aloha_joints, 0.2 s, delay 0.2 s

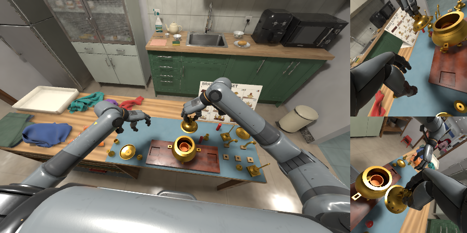R joints 35 38 -37 114 75 -81 -40, 487 -31 280, 7 -2 -100, -15 99 -3, 14, tips 17 29 123, 25 61 125, 6 58 123, -13 42 57. L joints -7 50 -12 128 54 -64 -13, 455 233 214, 0 1 -100, -70 71 1, 52, tips 17 -12 123, 27 -81 125, 6 -81 125, -13 -40 66. Torso joints 806. Base. Camera 126 9 772, 60 7 -80, 11 -99 0
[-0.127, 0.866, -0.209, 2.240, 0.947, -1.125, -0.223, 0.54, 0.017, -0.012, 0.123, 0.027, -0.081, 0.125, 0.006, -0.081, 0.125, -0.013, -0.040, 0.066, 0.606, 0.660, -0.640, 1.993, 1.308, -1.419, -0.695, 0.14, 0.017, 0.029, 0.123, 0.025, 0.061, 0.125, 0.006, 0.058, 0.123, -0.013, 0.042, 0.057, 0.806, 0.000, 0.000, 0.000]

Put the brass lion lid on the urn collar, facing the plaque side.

[-0.126, 0.866, -0.211, 2.238, 0.947, -1.124, -0.224, 0.55, 0.017, -0.012, 0.123, 0.027, -0.081, 0.125, 0.006, -0.081, 0.125, -0.013, -0.040, 0.066, 0.497, 0.705, -0.678, 2.287, 1.241, -1.457, -0.606, 0.00, 0.019, 0.048, 0.117, 0.024, 0.048, 0.120, 0.006, 0.053, 0.121, -0.013, 0.041, 0.058, 0.806, 0.000, 0.000, 0.000]
